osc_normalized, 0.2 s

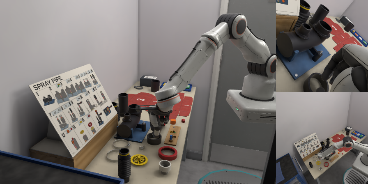R 603 241 60, 1 -9 -100, 21 -97 9, 9, tips 24 45 155, 25 88 157, 9 62 105, -14 57 94, -30 56 85. Base. Camera 573 1182 586, 11 -94 -32, -99 -12 1

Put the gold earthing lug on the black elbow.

[-0.195, -0.247, 0.026, 0.053, -0.008, -0.229, 0.87, 0.000, 0.000, 0.000, 0.000, 0.000, 0.000, 0.000, 0.000, 0.000, 0.000, 0.000, 0.000, 0.000, 0.000, 0.000, 0.000, 0.000, 0.000]
